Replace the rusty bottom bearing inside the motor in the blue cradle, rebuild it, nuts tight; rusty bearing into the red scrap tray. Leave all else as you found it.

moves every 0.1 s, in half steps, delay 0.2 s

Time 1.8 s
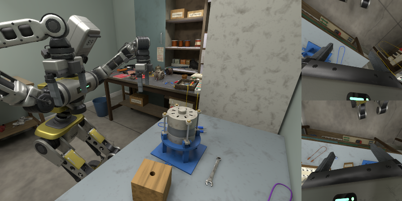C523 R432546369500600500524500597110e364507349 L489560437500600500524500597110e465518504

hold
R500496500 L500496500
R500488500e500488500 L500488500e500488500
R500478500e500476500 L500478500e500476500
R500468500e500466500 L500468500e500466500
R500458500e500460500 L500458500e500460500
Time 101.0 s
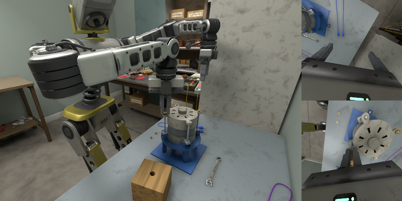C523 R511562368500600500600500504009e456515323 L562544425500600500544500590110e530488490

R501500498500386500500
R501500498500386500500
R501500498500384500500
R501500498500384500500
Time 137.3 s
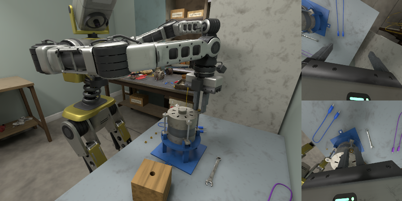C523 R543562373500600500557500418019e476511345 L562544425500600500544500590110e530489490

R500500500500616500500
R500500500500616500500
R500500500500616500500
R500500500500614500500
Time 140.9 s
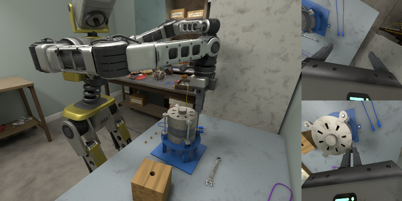C523 R542562373500600500549500587009e476511345 L562544425500600500544500590110e530488490

R501500498498434499500
R503500500498476499500
R503500500500496500500
hold
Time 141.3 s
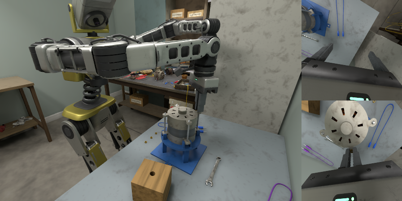C523 R542562373500600500480500598009e476511345 L562544425500600500544500590110e530488490

hold
R503500500500502500510
hold
hold
hold
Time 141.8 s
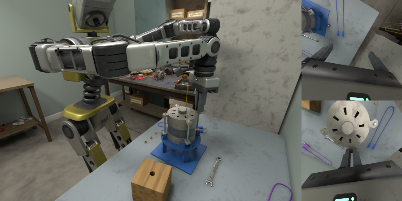C523 R542562373499600500478500598018e476511345 L562544425500600500544500590110e530488490

R500500500501508498500
R500500500500548500500
R498500499500592500500
R500500500500612500500
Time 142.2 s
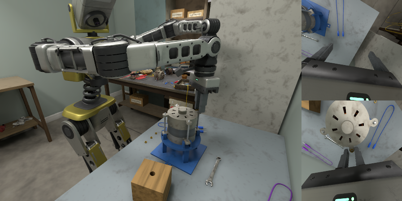C523 R543562373500600500481500598019e476511345 L562544425500600500544500590110e530488490

R500500500500614500500
R500500500500616500500
R500500500500616500500
R500500500500616500500
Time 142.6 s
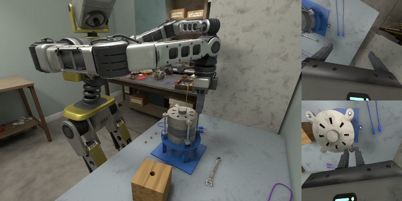C523 R543562373500600500554500584019e476511345 L562544425500600500544500590110e530488490

R500500500500616500500
R500500500500616500500
R500500500500616500500
R500500500500616500500
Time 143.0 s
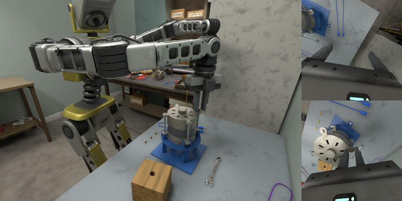C523 R543562373500600500599500512019e476511345 L562544425500600500544500590110e530488490

R500500500500614500500
R500500500500614500500
R500500500500616500500
R500500500500616500500
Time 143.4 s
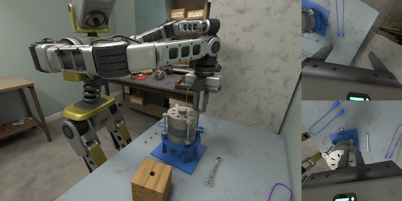C523 R543562373500600500574500432019e476511345 L562544425500600500544500590110e530488490

R500500500500616500500
R500500500500616500500
R500500500500616500500
R500500500500616500500
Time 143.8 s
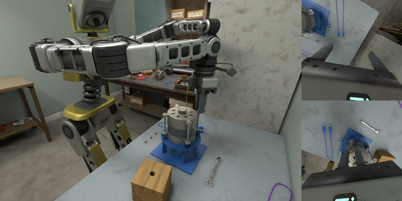C523 R543561373500600500506500400019e476511345 L562544425500600500544500590110e530488490

R500500500500616500500
R500500500500616500500
R500500500500616500500
R499500502500614500500
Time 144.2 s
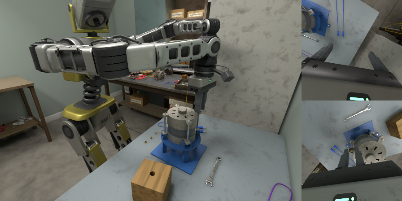C523 R543561373500600500420500440019e476512345 L562544425500600500544500590110e530488490

R499500502500606500481
R500500500500568500500
hold
R501502498500504500500
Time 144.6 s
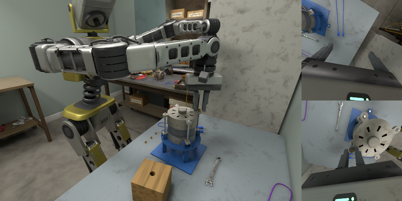C523 R542561373500600500402500519014e476512345 L562544425500600500544500590110e530488490

R501502498500492500500
R501500498500452500500
R501500498500408500500
R501500498500388500500
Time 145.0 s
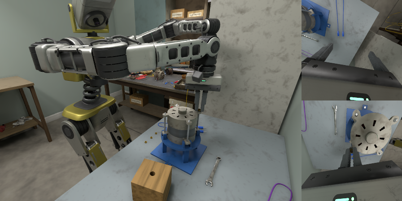C523 R542561373500600500404500528009e476512345 L562544425500600500544500590110e530488490

R501500498500384500500
R501500498500384500500
R501500498500386500500
R501500498500386500500
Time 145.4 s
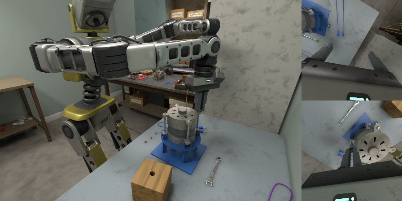C523 R542561373500600500412500453009e476512345 L562544425500600500544500590110e530488490

R501500498501384498500
R501500498501384498500
R501500498500384500500
R501500498498384499500
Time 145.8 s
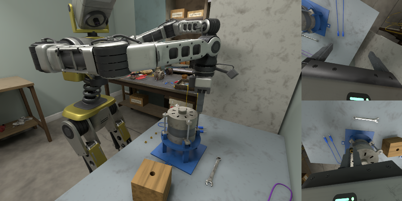C523 R542561373500600500479500402009e476511345 L562544425500600500544500590110e530488490

R501500498500384497500
R501500498500384500500
R501500498500384500500
R501500498500384500500
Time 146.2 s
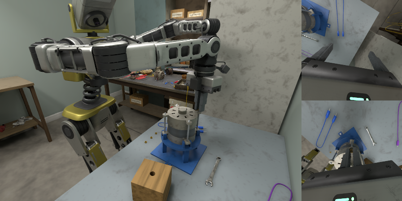C523 R542561373500600500552500415009e476511345 L562544425500600500544500590110e530488490

R501500498500384500500
R501500498500386500500
R501500498501386498500
R501500498501384498500
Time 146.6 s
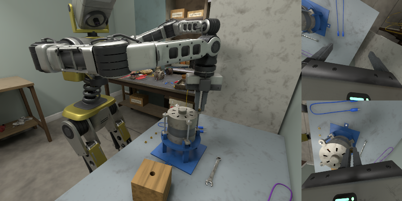C523 R542561373499600500600501496009e476511345 L562544425500600500544500590110e530488490

R501500498500384500500
R501500498498384499500
R501500498498384499500
R501500498500384500500
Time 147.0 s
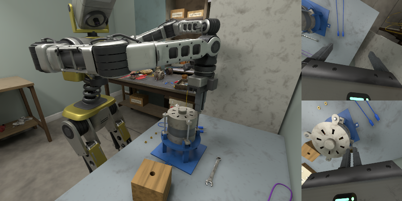C523 R542561373499600500567500574009e476511345 L562544425500600500544500590110e530488490

R501500498500392500500
R501498498500432500500
R500494500
hold
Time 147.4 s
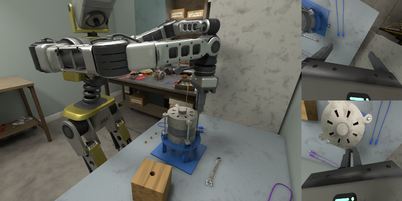C523 R542561373500600500489500599009e476511345 L562544425500600500544500590110e530488490

hold
R500500500
hold
R499498502
R497488503500506500500
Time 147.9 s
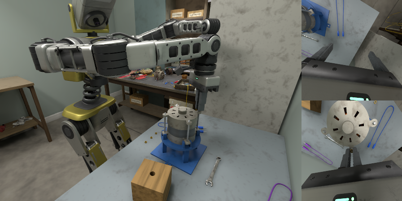C523 R543560373500600500479500598009e476510345 L562544425500600500544500590110e530488490

R492478509500514500500
R471476533500534500500
R448482558500554500500
R432492576500568500500
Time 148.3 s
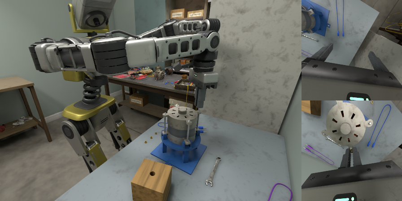C523 R542558374500600500483500599009e476509345 L562544425500600500544500590110e530488490

R425506585502578501500
R426534584502584501500
R432562576502586501500
R445590561502588501500
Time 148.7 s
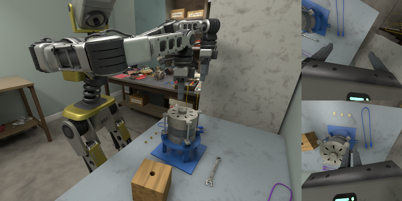C523 R526557391501600500539500592009e474508342 L562544425500600500544500590110e530488490

R461608546500588500500
R475618529500586500500
R484620518500586500500
R491614511501580498500
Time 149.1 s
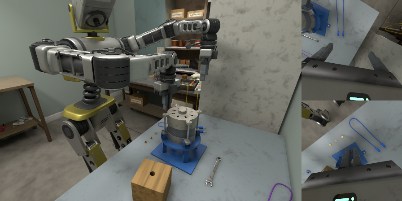C523 R515578403500600499587500550009e475518344 L562544425500600500544500590110e530488490

R495600506501568498500
R497572500500544500500
R500546500500520500500
R501528498
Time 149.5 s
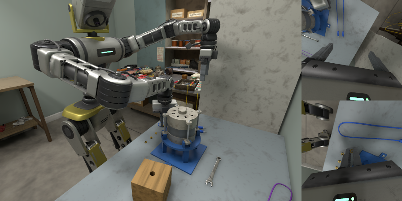C523 R514599405500600500600500501009e474532346 L562544425500600500544500590110e530488490

R500516500500502500500
hold
hold
hold
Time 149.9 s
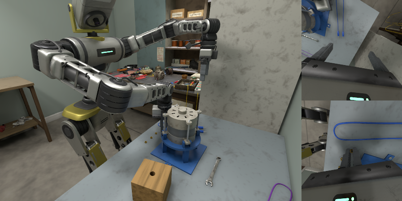C523 R514606405500600500600500492009e473536348 L562544425500600500544500590110e530488490

R500502500500500500510
hold
R500500500
hold
R500498500 L498500499502498501500
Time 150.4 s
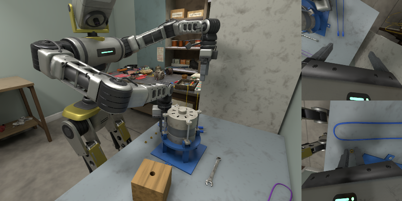C523 R514606405500600500600500491019e473536348 L562544425500600500544500590110e530488490

R500486500 L492508491503490508500
R501468498500508500504 L483518483506478518500
R501442498500540500500 L475526474509466529500
R501418498500570500505e500478487 L472530465510460535500
R501404496500588500500 L468534460507456538500
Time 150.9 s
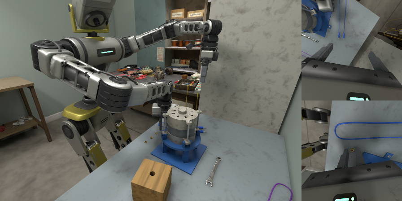C523 R514603405500600500599500489023e473534347 L560546423493600502536500593110e531489486

R501398493500594500505 L467534459505454541500
R505394491500596500500 L467532459502456541500
R506396487500598500504 L470532456498456540500
R506398481500598500500 L471530454493456539500
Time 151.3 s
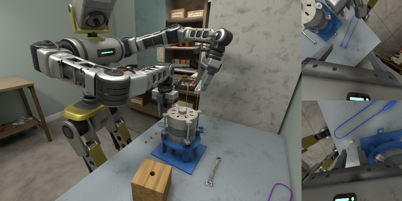C523 R514583404500600500575500434033e474528344 L554553415464593501504500600110e533497474

R508400475500598500505e499440489 L471530454490456539500
R514404465499598502500e493418486 L472528453487456536500e505546512
R519410453500598503500e487422484 L473528451484454537500e506540526
R525428437500598500500e478442476 L475526450480454536500
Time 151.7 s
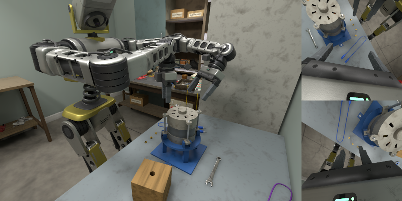C523 R515560400501600500511500401042e474517342 L547560405441578482471500596110e534509470

R529450420500596500500e472448474 L476528451477454533500
R534476411500596500500e471462473 L479524451474456530500
R534502411500594500500e477492475 L479522451474458528500
R526534430500588500500 L483516459479466522500
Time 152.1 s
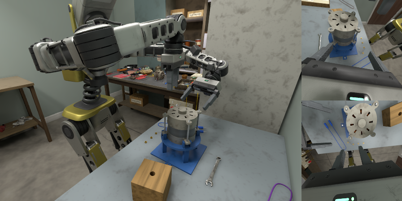C523 R521544387500600500441500419042e470502337 L541566394434556450439500580110e534519477

R516558453500576500500 L486510470484476513500
R509554477500552500500 L492504485490486505500
R504538493500530500500
R501520498498512499500
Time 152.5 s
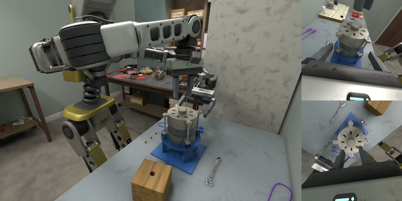C523 R526550371500600501404500472042e466504333 L537569385443536426421500562110e533529484

hold
R499500502500500500500
hold
hold
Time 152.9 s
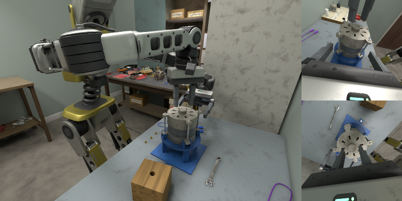C523 R527555370500600500401500486042e466506332 L537570384444534425420500560110e533530486

R500500500
hold
R500508500 L495502493
R500522500 L489506482
R500532500 L479512472
R500534500 L473518461
R500526500 L467520456
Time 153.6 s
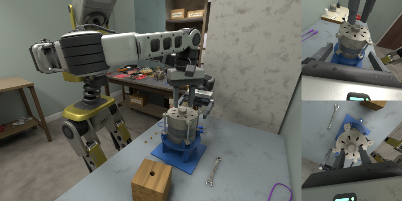C523 R527557371500600500401500486042e466507332 L536570383444535425420500560110e533530484

L464520453
L468518457
L476516466
L486510480
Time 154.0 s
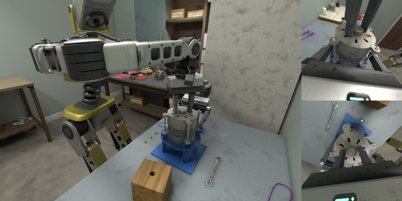C523 R527562370500600500401500486042e466510332 L530574375444535425420500560110e532533478

L494504492
hold
hold
R500500500500500500460 L500500500500500500460
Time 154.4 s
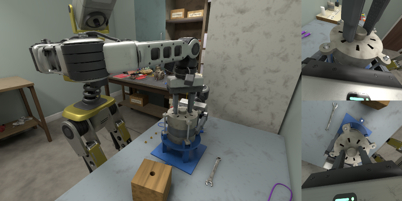C523 R527562370500600500401500486042e466510332 L525577369444535425420500560110e531535474

R500500500500500500460 L500500500499500502460
R500502500500500500460 L501498498499500502460
L501498498500500500490
L500498500500500500490
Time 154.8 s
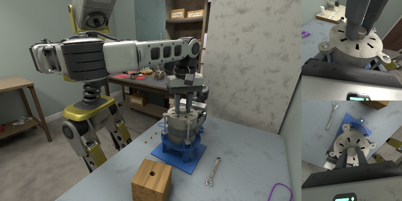C523 R527562371500600500401500486029e466509332 L525577369444534425420500560101e531535474

L500498500500500500490
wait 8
R500496500 L500504500
R500488500 L500508500
R500480500 L500510500
R500468500
R502454501
R500448500
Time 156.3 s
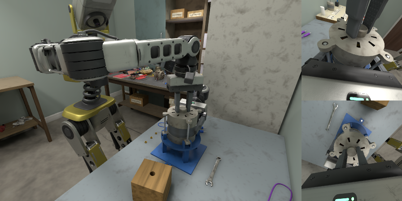C523 R527561370500600500401500486029e466509332 L525577369444534425420500560102e531535474

R501450498
R501460498
R501478498
hold
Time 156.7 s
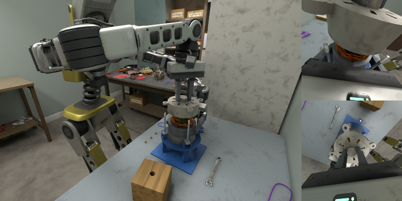C523 R526550371500600500401500486029e466504332 L525577369444534425420500560102e531535474

hold
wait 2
R491488498
R478478495500498500500
R446480486500494500500
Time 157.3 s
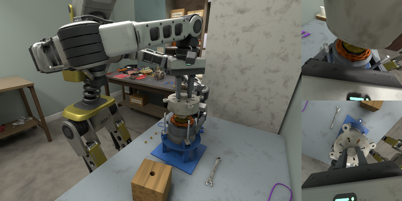C523 R526548370500600500401500486029e466503333 L525577369444534425420500560102e531535474

R415490480500490500500
R390500472500490500500
R378512470500490503500
R381534473500488503500 L500510500500500500500
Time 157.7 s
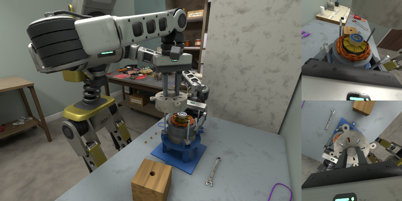C523 R515544368501600500402501482029e458502325 L525577369444534425420500560102e531535474

R393560474500488503500
R415588480500488503500
R438608486502488501500
R458620491500488500500e458546488 Le498502499
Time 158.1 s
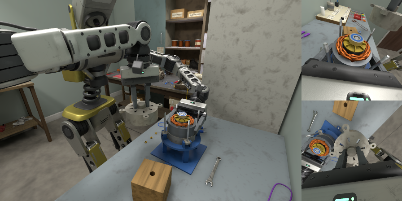C523 R488554361500600500404500473029e438507313 L525577369444534425420500560102e531535474

R474624494500490500500e477542496
R485616495500490500500
R493600496500490500500
R498574499500494500500
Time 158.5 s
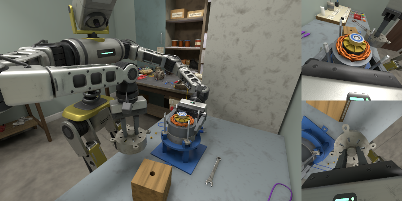C523 R480581360500600500406500465029e428517310 L525577369444534425420500560102e531535474

R500548500
R500526500
R500514500
hold
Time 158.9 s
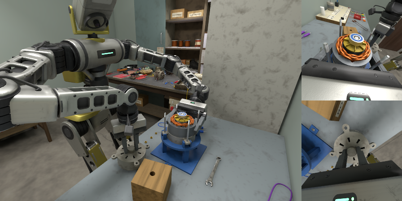C523 R479596359500600500408500461029e428525311 L525577369444534425420500560102e531535474

hold
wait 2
R500502500500500500513
hold
hold
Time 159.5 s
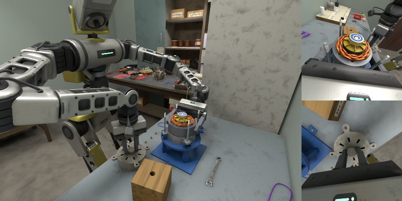C523 R479596359500600500408500461029e428525311 L525577369444534425420500560102e531535474

hold
R501498498
R501486498
R501468498
R503440500500504500500
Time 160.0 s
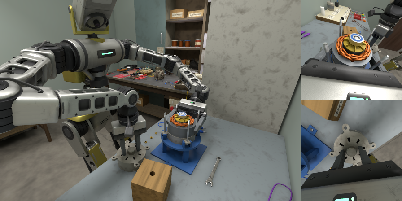C523 R479596359500600500408500461042e428525311 L525577369444534425420500560102e531535474

R509412502500508500500
R523396504500510500500e516456500
R540390508502512501500e539448507
R562398514502512501500
